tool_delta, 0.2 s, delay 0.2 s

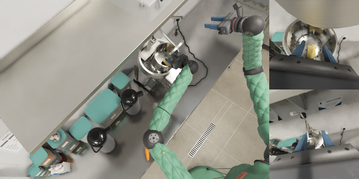R 314 776 731, -67 44 59, 66 1 75, 50. L 139 1130 769, -51 48 71, 82 3 57, 60. Camera 1612, -9 90 42, 99 10 0

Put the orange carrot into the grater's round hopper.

R500500499 L506499427500497501500
